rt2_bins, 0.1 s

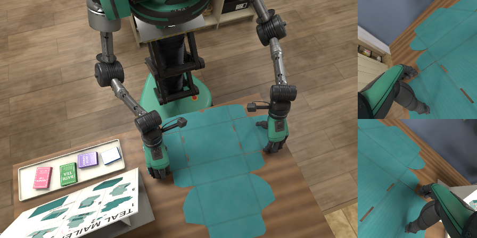R 548 -204 821, -12 1 -99, 99 -8 -12, 91, tips 15 -6 124, 21 99 125, 4 101 125, -12 100 122, -28 100 105. L 584 193 821, -12 0 -99, -99 9 12, 91, tips 15 6 124, 21 -99 125, 4 -101 125, -12 -100 122, -28 -100 105. Base. Camera 700 -198 1598, -35 12 -93, 32 95 1

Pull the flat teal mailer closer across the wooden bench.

0 122 128 128 129 128 130 16 128 128 128 128 128 128 128 128 128 128 128 128 128 128 128 120 128 128 128 128 128 16 128 128 128 128 128 128 128 128 128 128 128 128 128 128 128 128 128 128
